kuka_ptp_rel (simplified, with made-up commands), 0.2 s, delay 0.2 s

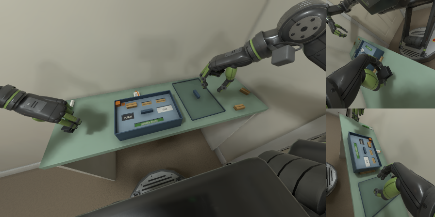R joints 127 86 -97 127 111 -75 -1, 342 -276 1001, 0 -1 -100, 70 71 -1, 35, tips 15 22 125, 24 72 125, 7 72 125, -10 40 66, -21 39 59. L joints 75 71 -64 107 121 -85 -79, 388 264 907, 20 -5 -98, 39 92 3, 28, tips 16 -27 124, 24 -70 125, 7 -70 125, -10 -42 56, -22 -41 51. Torso joints 302. Base. Head -15 52. Camera 93 -20 1263, 60 -17 -79, -27 -96 0

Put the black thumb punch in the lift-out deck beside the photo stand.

R: GRIP(35.1)
L: PTP_REL {A1 0.58, A2 -5.98, A3 -0.29, A4 -2.20, A5 -0.08, A6 -3.54, A7 -3.54}
L: GRIP(13.6)
